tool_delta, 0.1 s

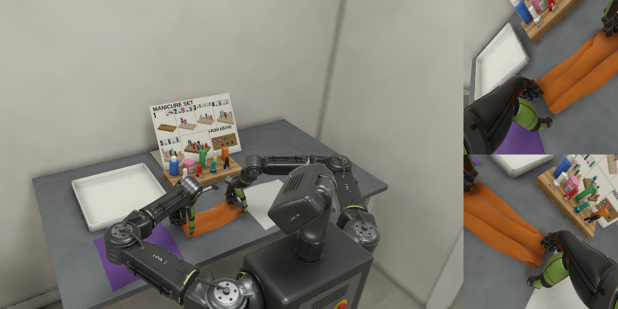R 66 926 1152, 14 97 -18, -59 23 77, 80, tips 15 1 124, 20 97 124, 4 94 125, -13 92 121, -28 94 107. L -119 925 1026, 11 98 -18, 51 -21 -83, 56, tips 15 -11 125, 21 -82 126, 4 -83 126, -13 -82 122, -28 -84 109. Base. Camera 967, 2 51 86, 100 -5 0

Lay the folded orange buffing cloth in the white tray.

R500505492496499499497t500500500i501496502m500498501r500500500l500500500 L501493492504500501500t500500500i500501499m500500500r500500501l500500500 B500500500
